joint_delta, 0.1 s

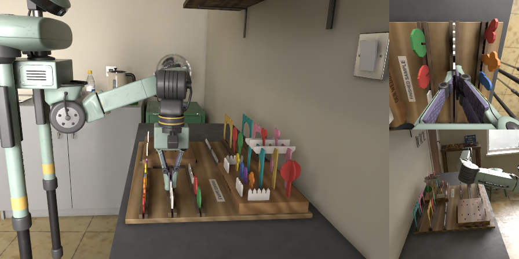R joints -12 108 82 109 70 92 -7, 548 -322 55, 0 0 -100, -100 1 0, 4. Torso joints 601. Base. Camera 501 -1075 386, 13 96 -25, 99 -13 3

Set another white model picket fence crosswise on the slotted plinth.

R483518475500475515488496 B500500500
